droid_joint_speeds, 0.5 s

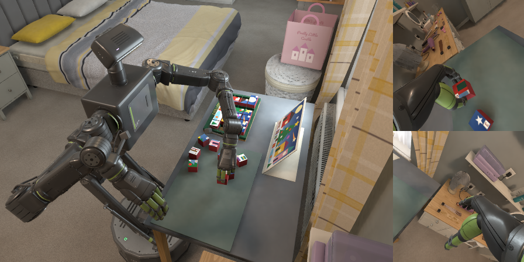R joints 99 94 -59 120 -87 92 -153, 352 -412 1176, 0 0 -100, 100 0 0, 96, tips 15 -12 123, 21 106 124, 4 106 125, -13 107 122, -28 104 102. L joints 74 29 -90 91 91 -49 -27, 462 -7 878, 0 0 -100, -11 99 0, 41, tips 15 -19 124, 24 -75 126, 6 -75 125, -10 -42 56, -22 -42 51. Torso joints 434. Base. Camera 691 -804 1909, -29 67 -68, 93 36 -4

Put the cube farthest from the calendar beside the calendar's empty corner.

[0.00, -0.01, 0.00, 0.01, 0.00, 0.01, 0.02, 0.00, 0.000, 0.000, 0.000, 0.000, 0.000, 0.000, 0.000, 0.000, 0.000, 0.000, 0.000, 0.000, 0.000, 0.000, 0.000, 0.00, 0.01, 0.00, 0.00, 0.01, 0.00, -0.01, 0.73, 0.000, 0.000, 0.000, 0.000, 0.000, 0.000, 0.000, 0.000, 0.000, 0.000, 0.000, 0.000, 0.000, 0.000, 0.000, 0.000, 0.000, 0.176, 0.000]
